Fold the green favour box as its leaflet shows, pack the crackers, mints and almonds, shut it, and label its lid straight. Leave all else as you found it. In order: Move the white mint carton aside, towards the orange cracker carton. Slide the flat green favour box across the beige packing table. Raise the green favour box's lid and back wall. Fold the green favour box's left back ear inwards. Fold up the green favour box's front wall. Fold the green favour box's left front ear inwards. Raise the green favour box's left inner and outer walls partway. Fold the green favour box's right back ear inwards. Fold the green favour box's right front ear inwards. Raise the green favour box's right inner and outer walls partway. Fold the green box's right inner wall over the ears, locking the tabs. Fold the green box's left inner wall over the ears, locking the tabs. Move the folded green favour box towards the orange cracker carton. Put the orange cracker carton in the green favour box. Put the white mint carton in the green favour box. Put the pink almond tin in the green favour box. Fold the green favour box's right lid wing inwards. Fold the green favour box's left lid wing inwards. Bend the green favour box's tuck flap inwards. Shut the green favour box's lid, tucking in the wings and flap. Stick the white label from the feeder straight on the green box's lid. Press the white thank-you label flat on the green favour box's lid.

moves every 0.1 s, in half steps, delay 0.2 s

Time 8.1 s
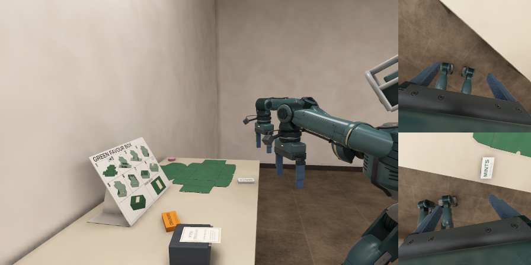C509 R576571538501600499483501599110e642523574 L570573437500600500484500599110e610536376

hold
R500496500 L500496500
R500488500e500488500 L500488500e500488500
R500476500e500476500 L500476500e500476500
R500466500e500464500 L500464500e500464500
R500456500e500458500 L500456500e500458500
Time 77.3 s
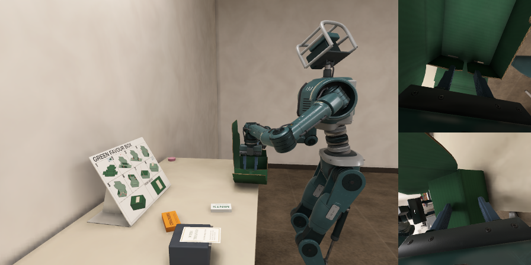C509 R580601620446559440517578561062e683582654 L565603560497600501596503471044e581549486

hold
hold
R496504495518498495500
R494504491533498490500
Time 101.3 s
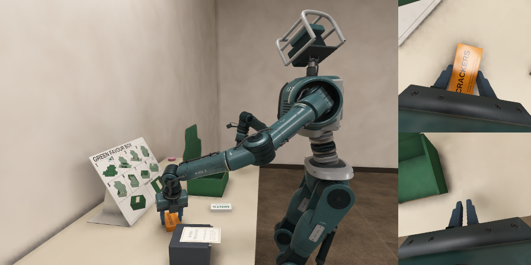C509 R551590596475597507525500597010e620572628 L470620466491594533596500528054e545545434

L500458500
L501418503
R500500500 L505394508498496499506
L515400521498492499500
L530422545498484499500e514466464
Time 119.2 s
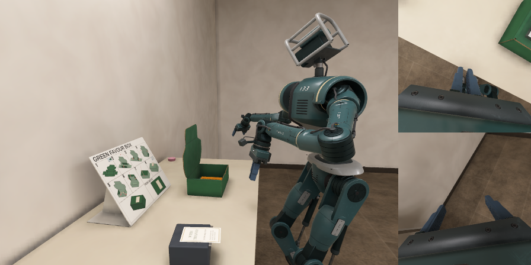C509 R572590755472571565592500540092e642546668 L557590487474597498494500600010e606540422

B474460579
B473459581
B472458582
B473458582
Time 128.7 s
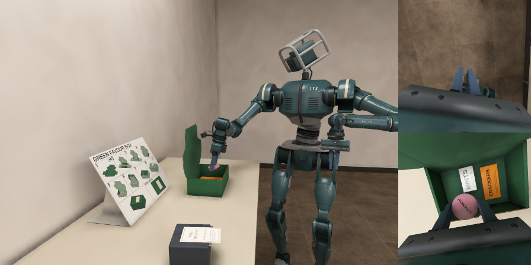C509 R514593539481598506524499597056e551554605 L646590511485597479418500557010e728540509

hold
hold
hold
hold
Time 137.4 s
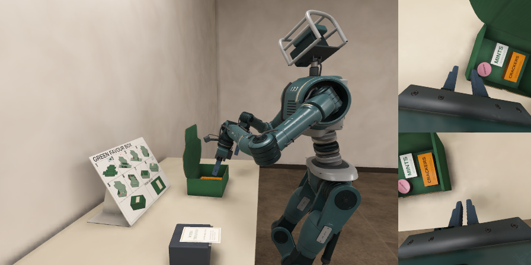C509 R551590593474597505520500598010e615564639 L514591517466594506518500598030e551547440

B504505489
hold
hold
hold
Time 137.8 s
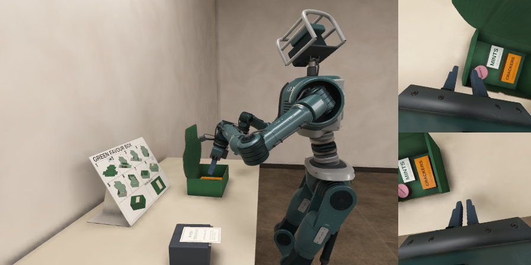C509 R551590594475597506524500597010e618564636 L511591520467594508523500597030e542547442

hold
R465494513495502511503 L494528513500502500500
R428488528492502523500 L489554521500504500496
R409484535489504529495 L491568518
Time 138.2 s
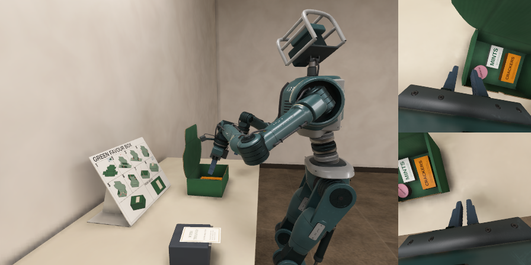C509 R549590595472596505525502597013e618564636 L510593521467594508523500597030e542548442

R405482537490504531494 L497570505
R406480535490504531500 L500568500
R405478537490504531495 L500564500500500500474
R404478539490504531500 L500542500
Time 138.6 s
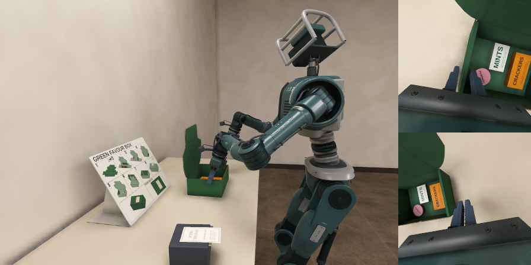C509 R529586602453588500526514595004e617563637 L509607523467594508524500597026e545553445

R403480538490504531500
R404486531491504530500
R405494523491502525500
R409506509495502516500
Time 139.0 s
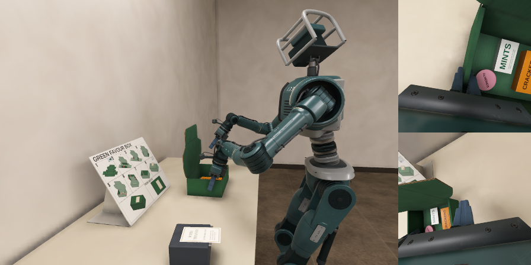C509 R510583610435576495524527593000e613564634 L509613523467594508524500597009e546555445

R421516494
R452514490501500503500
R482506495
hold
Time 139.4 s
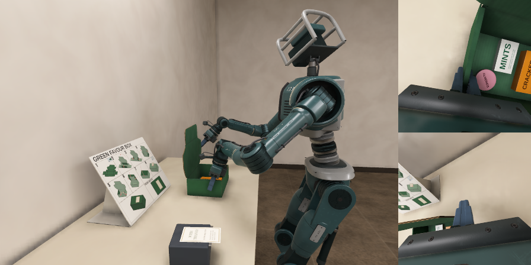C509 R494585611430571494523531592000e605565630 L509613523467594509524500597009e546555445

hold
R516500486
R532500473
R539500468
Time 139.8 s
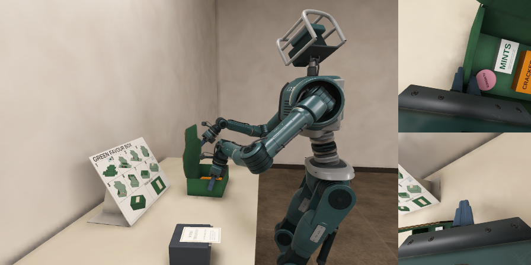C509 R495585610429571494523531592000e604565629 L509613523467594509524500597009e546555445

R539498465
R543500451
R545502436
R539506423
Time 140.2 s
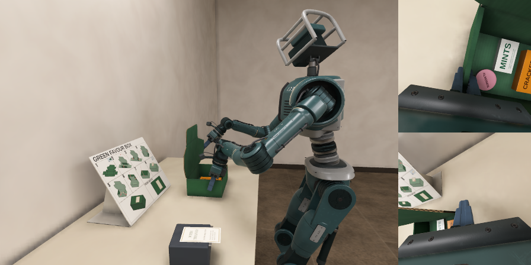C509 R503585603429571495523530592000e610568628 L509613522467594508523500597009e546555445

R527506417497498498500e496518473
R503502417496498495500
R481498422497498493500
R456498434498496492500
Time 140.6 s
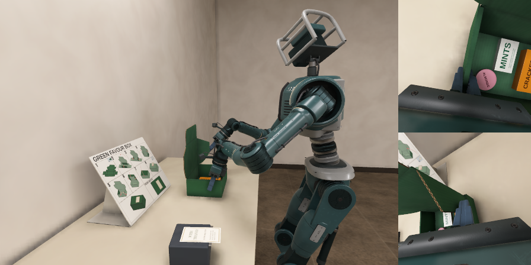C509 R509586587431572493523531592000e609572623 L509613522467594507523501597009e546555445

R440498450498496489500
R428502468498496492500
R429506481499496494500
R455506493499498497500
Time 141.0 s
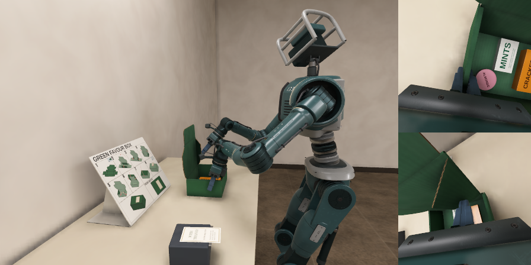C509 R499585577435576491524531592000e598572615 L509613522467594507523501597009e546555445

R483502496
hold
R505500503
R539500510501502503500
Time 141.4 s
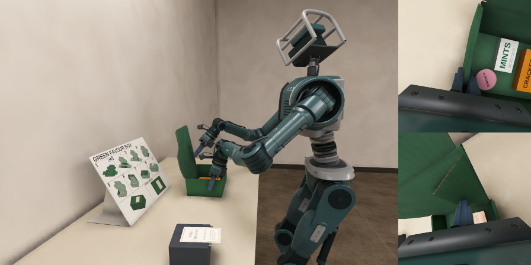C509 R491586575437577490523531592000e590569610 L509613523467594508523500597009e546555446

R573498523500502507500 L502500501500504500510
R583498545501504510500 L502496501500502500505
R571500564504504509510 L502490501500502500517
R560506559507502500508 L498480499
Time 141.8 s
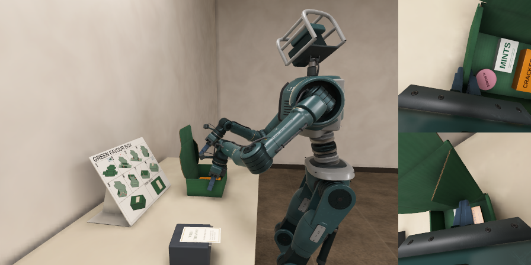C509 R503586580433574491523531592000e601572617 L510612523467594508524500597014e546555446

R551510542509498489514 L498470499500500500512
R546514513512496477500e502484523 L498442499500500500500e484474495
R545518488515496469514 L495418497502500501495e480464490
R542522479516496467500 L474418486509500508500
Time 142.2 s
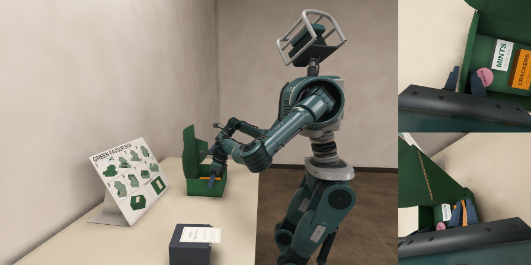C509 R515587588438579496524524594016e610571625 L509605523467594508524500597027e544552445

R537528479517496466505 L451432473517498513488
R530540483517496466500 L432450461524496518500
R521552485517498470500 L424462459528496520494
R513566491510498480500 L421466457528496520500
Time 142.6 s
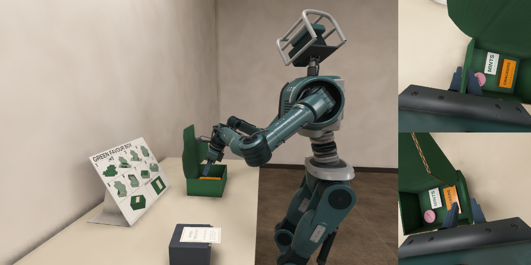C509 R523593584459591504524507597029e602570622 L500590518459589518523491597014e544546436

R505572496504500493495 L420464458528494523493
R503576499 L418468465527496522500
R502570501500500500476 L415476474525496521500
R500544500 L418496502516498512500e490502515
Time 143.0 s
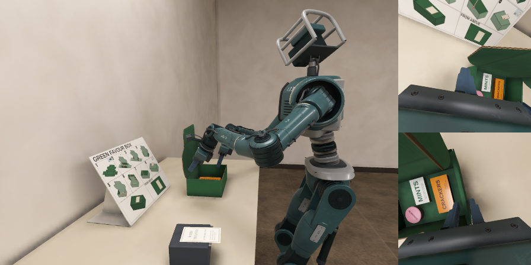C509 R524606583467594509524500597024e602572619 L486584511447578532522477595000e549544427

L430516529e472510544
L459514531502500501500e478510538
L486508515e492506516
Le499500502
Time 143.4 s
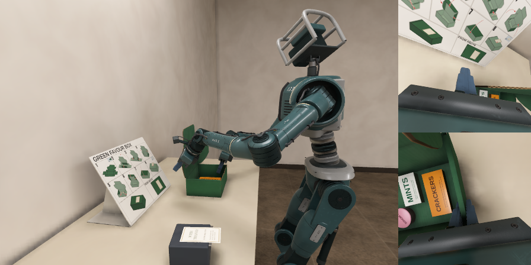C509 R525613583467594508524500597009e605574618 L469584513441571539523469592000e547545431

hold
hold
hold
L518500502500498500500
L537498505500496500500
